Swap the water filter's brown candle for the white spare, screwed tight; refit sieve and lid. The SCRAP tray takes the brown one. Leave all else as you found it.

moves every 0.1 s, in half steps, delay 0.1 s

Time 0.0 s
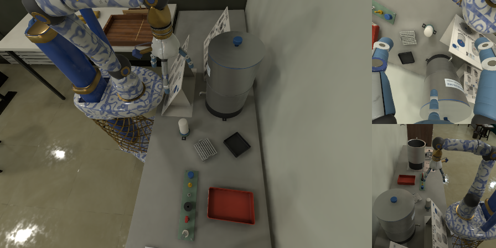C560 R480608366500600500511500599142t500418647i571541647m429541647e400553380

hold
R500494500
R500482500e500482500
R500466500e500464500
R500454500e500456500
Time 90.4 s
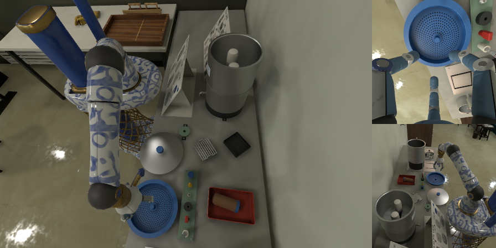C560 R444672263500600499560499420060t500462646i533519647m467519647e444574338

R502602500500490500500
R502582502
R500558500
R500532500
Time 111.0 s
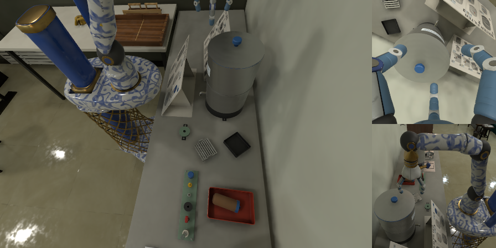C560 R520583413501600500512500599103t500440647i552530647m449530647e439533406

hold
hold
hold
hold
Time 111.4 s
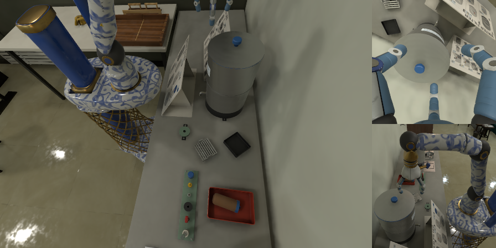C560 R520583413501600500512500599103t500440647i552530647m448530647e439533406

hold
hold
hold
hold
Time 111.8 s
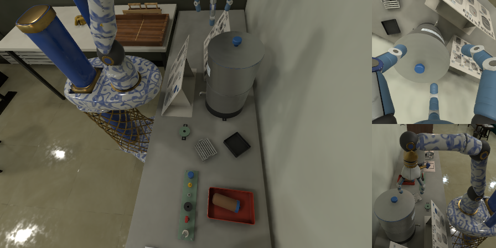C560 R520583413501600500512500599103t500440647i552530647m448530647e440533406

hold
hold
hold
hold
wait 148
done
